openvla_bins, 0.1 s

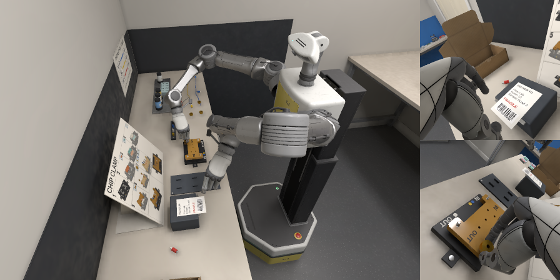R -130 -6 1253, 3 74 67, 33 63 -71, 7, tips 16 34 134, 17 67 135, 7 48 67, -11 47 60. L -14 174 891, -28 75 59, 27 -53 80, 34, tips 14 -16 125, 16 -86 127, 7 -47 80, -11 -43 71. Base. Camera 891, -2 -74 -67

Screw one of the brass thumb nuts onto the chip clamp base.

128 128 128 128 128 128 19 128 124 129 128 132 129 128 128 128 128 128 128 128 128 128 128 128 128 84 128 128 128 128 128 128 128 128 128 128 128 128 128 128 128
